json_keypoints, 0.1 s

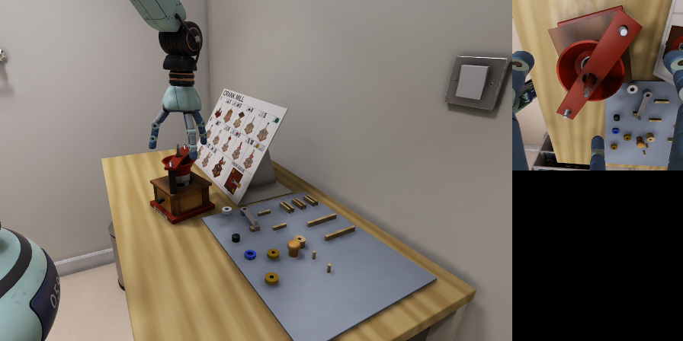R 393 249 182, -6 -3 -100, 88 -47 -3, 142, tips 0 -78 148, 69 40 147, -69 40 147. Base. Camera 210 -494 428, 43 81 -39, 89 -46 3
{"arm": {"points": [400.1, 252.5, 301.3, 322.3, 287.0, 184.3, 464.5, 210.2, 178.8], "thumb": [0.0, -77.6, 147.6], "index": [68.8, 39.9, 147.0], "middle": [-68.8, 39.8, 147.1]}, "base": [0.0, 0.0, 0.000]}

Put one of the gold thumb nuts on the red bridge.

{"arm": {"points": [400.1, 252.5, 301.3, 322.1, 287.1, 184.3, 464.7, 210.1, 178.8], "thumb": [0.0, -82.3, 146.8], "index": [70.9, 41.4, 146.3], "middle": [-71.0, 41.3, 146.4]}, "base": [-0.1, 0.0, 0.000]}
